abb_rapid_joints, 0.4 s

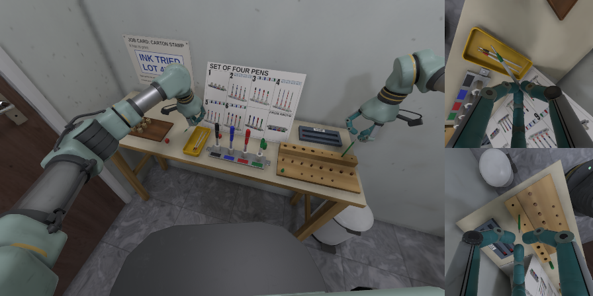R joints 105 60 -114 71 -110 99 57, 525 -510 157, 0 0 -100, -20 98 0, 14, tips 0 -15 133, 13 7 132, -13 8 133. L joints 74 15 -66 68 89 -100 -58, 682 75 124, 34 -12 -93, 69 71 16, 2, tips 0 12 147, 6 -5 146, -6 -4 146. Torso joints 362. Base. Camera 106 -6 594, 66 -3 -75, -5 -100 0
T_ROB_R: MoveAbsJ [105.1,60.3,-113.8,71.2,-109.8,98.5,56.8], vmax, fine, tool0;
T_ROB_R: g_MoveTo 14.1;
T_ROB_R: Set_thumb [0.0,-15.1,132.8];
T_ROB_R: Set_index [12.8,7.5,132.5];
T_ROB_R: Set_middle [-13.1,7.5,132.9];
T_ROB_L: MoveAbsJ [74.4,15.4,-65.9,68.2,89.1,-99.8,-58.0], vmax, fine, tool0;
T_ROB_L: g_MoveTo 2.1;
T_ROB_L: Set_thumb [0.0,12.0,147.0];
T_ROB_L: Set_index [6.2,-4.5,145.6];
T_ROB_L: Set_middle [-6.0,-4.5,146.0];
Set_torso [362.2];
Set_base [0.0,0.0,0.0];

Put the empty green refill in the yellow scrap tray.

T_ROB_R: MoveAbsJ [105.0,60.5,-113.7,71.5,-109.9,98.3,57.2], vmax, fine, tool0;
T_ROB_R: g_MoveTo 14.2;
T_ROB_R: Set_thumb [0.0,-15.3,132.9];
T_ROB_R: Set_index [12.0,6.9,132.5];
T_ROB_R: Set_middle [-13.2,7.5,132.8];
T_ROB_L: MoveAbsJ [72.3,7.1,-63.5,43.0,93.5,-96.2,-49.7], vmax, fine, tool0;
T_ROB_L: g_MoveTo 0.0;
T_ROB_L: Set_thumb [0.0,1.4,141.8];
T_ROB_L: Set_index [-3.0,3.2,139.6];
T_ROB_L: Set_middle [3.9,3.3,139.2];
Set_base [-0.1,0.1,0.0];
